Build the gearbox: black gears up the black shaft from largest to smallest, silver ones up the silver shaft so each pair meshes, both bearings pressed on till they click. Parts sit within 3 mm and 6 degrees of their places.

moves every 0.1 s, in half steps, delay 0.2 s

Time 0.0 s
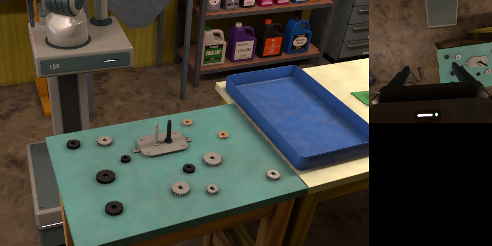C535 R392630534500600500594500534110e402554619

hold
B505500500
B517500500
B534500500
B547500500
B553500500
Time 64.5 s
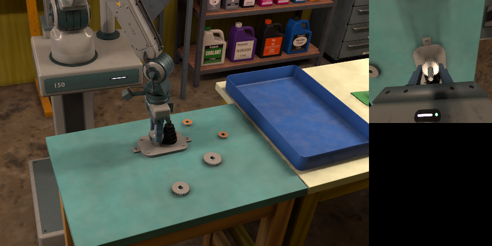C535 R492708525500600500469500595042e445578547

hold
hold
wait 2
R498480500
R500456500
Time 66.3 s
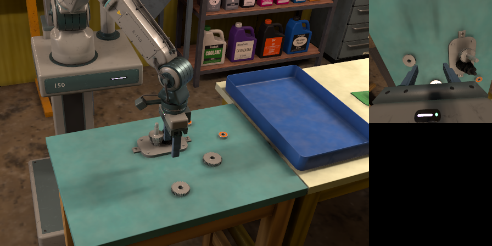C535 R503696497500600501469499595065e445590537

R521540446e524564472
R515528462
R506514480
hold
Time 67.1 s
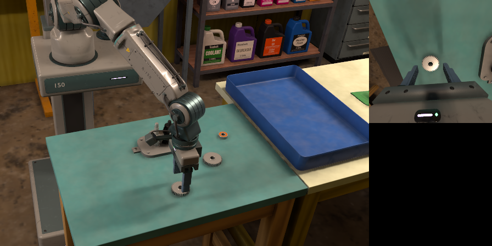C535 R511710478500600500469500595065e452609528

R502532500
R500538500
R500530500
R500516500
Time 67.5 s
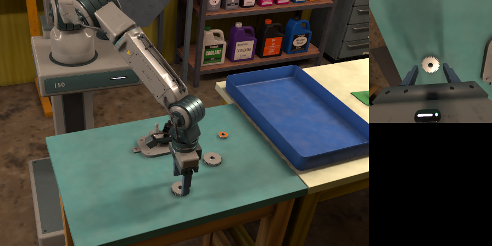C535 R511713478500600500469500595065e453611527

hold
hold
R498500500500500500460
R500500500500500500460
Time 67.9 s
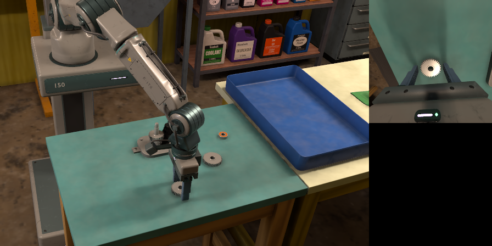C535 R511717478500600500469500595065e454613526

R500500500500500500460
R500500500500500500490
R500500500500500500490
R500500500500500500490
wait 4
R500480502
R498458506500498500500
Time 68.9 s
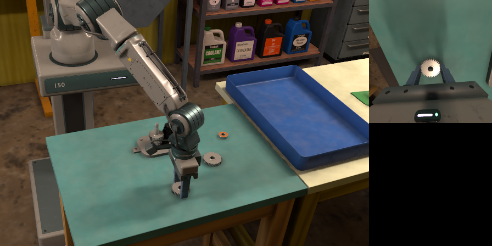C535 R511717478500600500469500595048e454613526

R492434520500496500500
R485422536500494500500
R477424556500492500500
R469438573502492500500
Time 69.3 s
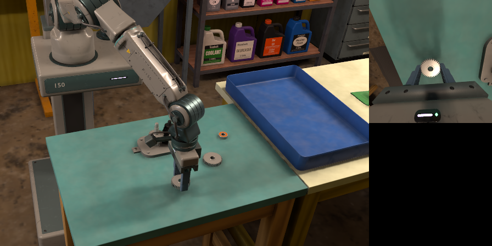C535 R510710480500600500468500595048e452607528

R465454583502492500500
R465464589500490500500
R462474593500490500500
R462482593502492500500
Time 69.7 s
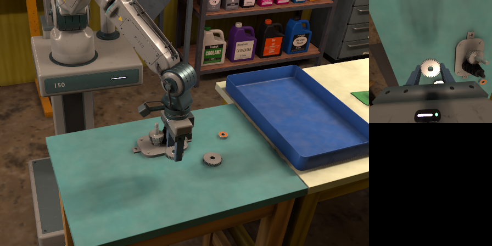C535 R505697492500600500463500593048e445589537

R463492589502492500500
R467500583500492502500
R473502568500494502500
R481504548
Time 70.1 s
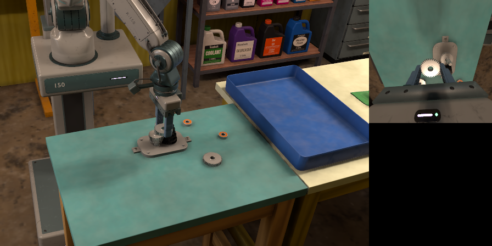C535 R496692514500600500457500590048e439576547

R490502524
hold
hold
hold
